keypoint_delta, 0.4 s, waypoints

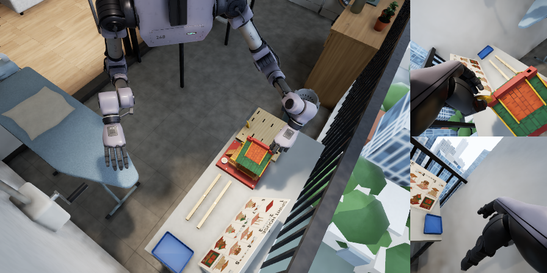R -271 961 480, 1 91 -41, 32 -39 -86, 96, tips 15 -12 123, 26 105 124, 5 106 125, -16 106 122, -40 102 103. L 391 1063 606, 0 100 0, 64 0 77, 22, tips 15 -28 124, 22 -65 125, 5 -65 125, -11 -40 66, -27 -37 59. Base. Camera 1381, 5 85 52, 100 -6 0

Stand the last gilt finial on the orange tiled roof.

R500500500t500500500i500500500m500500500r500500500l500500500 L496473518496500496502500503t500500500i500500500m500500500r500500500l500500500
